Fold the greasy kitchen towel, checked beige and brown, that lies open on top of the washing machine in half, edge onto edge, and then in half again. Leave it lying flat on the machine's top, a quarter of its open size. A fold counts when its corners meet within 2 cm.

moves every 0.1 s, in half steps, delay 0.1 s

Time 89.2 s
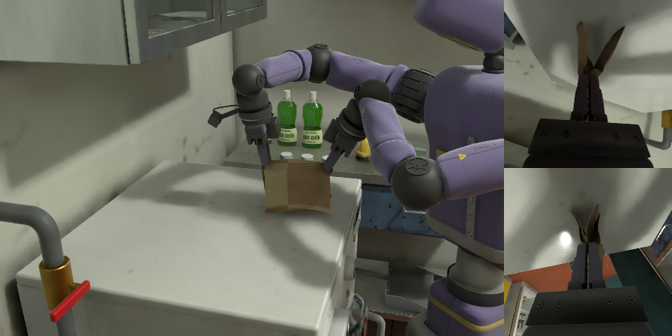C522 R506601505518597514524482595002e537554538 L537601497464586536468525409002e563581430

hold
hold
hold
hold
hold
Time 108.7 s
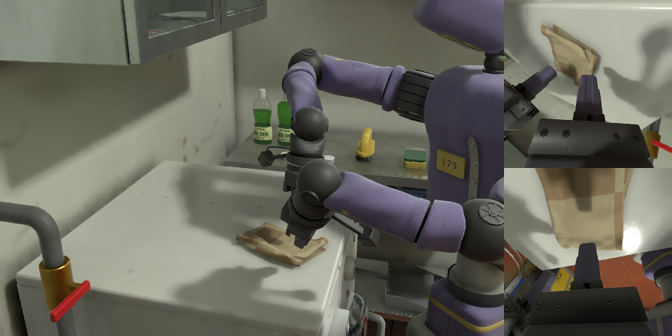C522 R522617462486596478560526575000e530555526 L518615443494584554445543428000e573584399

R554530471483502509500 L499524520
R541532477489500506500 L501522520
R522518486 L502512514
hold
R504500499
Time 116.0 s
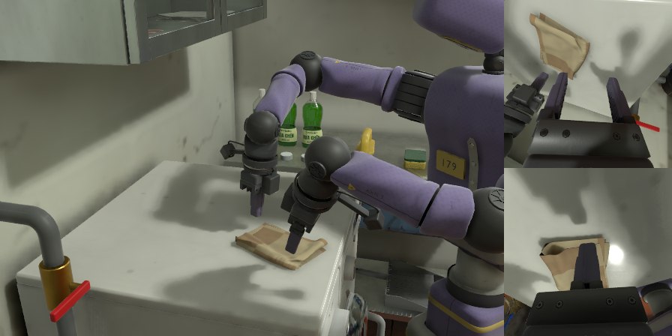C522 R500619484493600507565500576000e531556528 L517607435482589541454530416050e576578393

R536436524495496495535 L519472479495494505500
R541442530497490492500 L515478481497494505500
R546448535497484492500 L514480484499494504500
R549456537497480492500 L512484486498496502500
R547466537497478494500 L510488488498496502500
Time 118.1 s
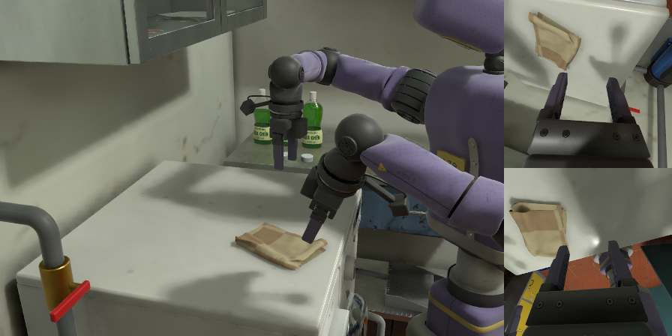C522 R515599497500600500551500586050e543557545 L522599429474590536459523412050e581575386

done
